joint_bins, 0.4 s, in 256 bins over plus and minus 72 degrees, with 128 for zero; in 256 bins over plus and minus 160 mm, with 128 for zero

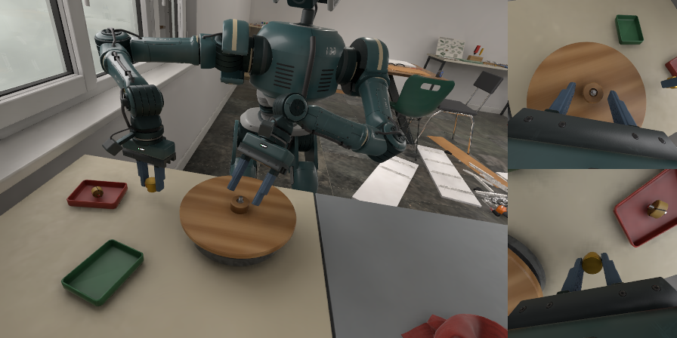R joints 67 84 -77 115 83 -81 -124, 368 -400 51, 2 0 -100, -43 -90 -1, 33. L joints 63 -4 -71 90 -142 80 39, 464 -183 108, 44 -42 -79, -70 -72 -1, 60. Torso joints 263. Base. Camera 914 -251 460, -83 15 -54, 10 99 12

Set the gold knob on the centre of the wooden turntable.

147 118 133 129 139 106 117 0 132 141 137 136 132 137 131 139 128 128 128 128
